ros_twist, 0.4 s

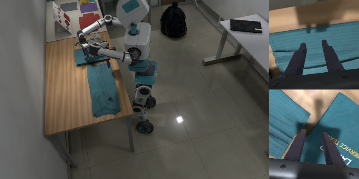R 603 -102 133, 0 0 -100, 74 -67 0, 40. L 343 19 124, 0 1 -100, -38 93 1, 40. Base. Camera -207 1560 1580, 13 -65 -75, -99 -14 -5

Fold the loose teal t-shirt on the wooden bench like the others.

right_twist: {linear: {x: -0.013, y: 0.048, z: -0.067}, angular: {x: -0.01, y: 0.01, z: -0.44}}
right_gripper: {position: 0.040}
left_twist: {linear: {x: 0.032, y: -0.135, z: -0.061}, angular: {x: 0.00, y: 0.00, z: 0.00}}
left_gripper: {position: 0.040}
cmd_vel: {linear: {x: 0.000, y: 0.000}, angular: {z: 0.000}}
